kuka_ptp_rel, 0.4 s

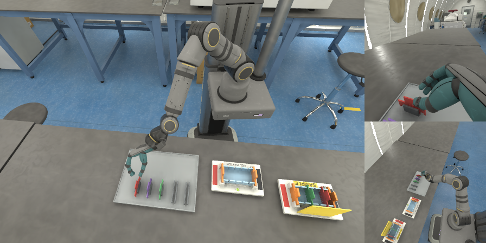R joints 71 39 29 103 35 -23 16, 473 -425 931, 75 -10 -66, -13 -99 0, 16, tips 13 25 105, 18 54 105, 4 54 105. Torso joints 542. Camera 723 -250 1576, -59 -1 -81, 2 100 -2

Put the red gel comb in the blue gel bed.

PTP_REL {A1 -3.52, A2 5.79, A3 -1.35, A4 -5.19, A5 0.58, A6 -1.61, A7 -1.03}
GRIP(14.8)
